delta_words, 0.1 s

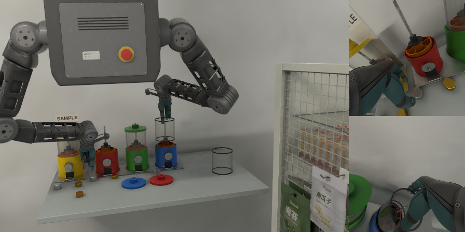R -67 319 1600, 0 100 0, 5 0 100, 96, tips 15 -13 123, 21 102 125, 4 102 126, -12 98 122. L -415 498 1411, 2 100 0, 44 -1 -90, 29, tips 16 -16 124, 15 -77 125, 6 -43 74, -10 -40 66. Base. Camera 572, -1 19 98, 100 3 0

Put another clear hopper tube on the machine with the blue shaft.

R down 17 tipaway 0 close 10t500528505i499486503m500491501r501497500 L left 5 down 17 near 3 ccw 1 tipleft 1 open 1t500500500m500500500r500500499
